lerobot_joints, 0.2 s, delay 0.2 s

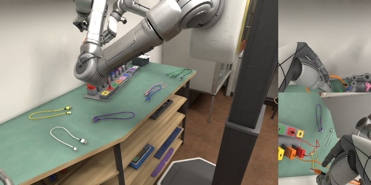R joints 62 32 -42 96 85 -71 -104, 702 32 1138, 63 46 -63, -76 55 -35, 10, tips 15 32 134, 16 70 136, 7 46 80, -11 44 71. L joints 46 30 -21 115 39 -90 74, 697 108 1211, 9 -57 -82, -99 -17 1, 0, tips 19 -46 123, 20 -57 124, 7 -48 68, -11 -47 60. Torso joints 848. Base. Camera -137 770 1373, 54 -69 -48, -80 -60 -4
{"right_j1.pos": 61.5, "right_j2.pos": 31.5, "right_j3.pos": -42.3, "right_j4.pos": 96.2, "right_j5.pos": 85.3, "right_j6.pos": -71.3, "right_j7.pos": -103.8, "right_grip.pos": 10, "right_thumb_x.pos": 15.4, "right_thumb_y.pos": 31.6, "right_thumb_z.pos": 134.1, "right_index_x.pos": 16.1, "right_index_y.pos": 70.2, "right_index_z.pos": 135.8, "right_middle_x.pos": 7.1, "right_middle_y.pos": 46.5, "right_middle_z.pos": 80.4, "right_ring_x.pos": -10.7, "right_ring_y.pos": 43.8, "right_ring_z.pos": 71.5, "left_j1.pos": 46.0, "left_j2.pos": 30.4, "left_j3.pos": -20.9, "left_j4.pos": 115.1, "left_j5.pos": 39.0, "left_j6.pos": -89.5, "left_j7.pos": 73.6, "left_grip.pos": 0, "left_thumb_x.pos": 18.8, "left_thumb_y.pos": -45.9, "left_thumb_z.pos": 122.9, "left_index_x.pos": 19.6, "left_index_y.pos": -57.3, "left_index_z.pos": 124.2, "left_middle_x.pos": 7.2, "left_middle_y.pos": -48.2, "left_middle_z.pos": 68.0, "left_ring_x.pos": -10.7, "left_ring_y.pos": -47.1, "left_ring_z.pos": 60.0, "t1.pos": 848.3, "forward.pos": 0.0, "left.pos": 0.0, "turn_left.pos": 0.0}

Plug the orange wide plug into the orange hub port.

{"right_j1.pos": 61.7, "right_j2.pos": 30.7, "right_j3.pos": -42.7, "right_j4.pos": 94.6, "right_j5.pos": 84.7, "right_j6.pos": -70.9, "right_j7.pos": -104.5, "right_grip.pos": 10, "right_thumb_x.pos": 15.2, "right_thumb_y.pos": 31.8, "right_thumb_z.pos": 134.1, "right_index_x.pos": 15.8, "right_index_y.pos": 70.4, "right_index_z.pos": 135.1, "right_middle_x.pos": 7.0, "right_middle_y.pos": 46.6, "right_middle_z.pos": 80.6, "right_ring_x.pos": -10.7, "right_ring_y.pos": 44.0, "right_ring_z.pos": 70.7, "left_j1.pos": 46.0, "left_j2.pos": 30.4, "left_j3.pos": -20.8, "left_j4.pos": 115.1, "left_j5.pos": 39.1, "left_j6.pos": -89.5, "left_j7.pos": 73.6, "left_grip.pos": 0, "left_thumb_x.pos": 23.8, "left_thumb_y.pos": -77.1, "left_thumb_z.pos": 103.0, "left_index_x.pos": 26.8, "left_index_y.pos": -28.6, "left_index_z.pos": 101.3, "left_middle_x.pos": 7.2, "left_middle_y.pos": -47.5, "left_middle_z.pos": 68.4, "left_ring_x.pos": -10.7, "left_ring_y.pos": -46.5, "left_ring_z.pos": 60.3, "t1.pos": 848.3, "forward.pos": 0.0, "left.pos": 0.1, "turn_left.pos": 0.0}
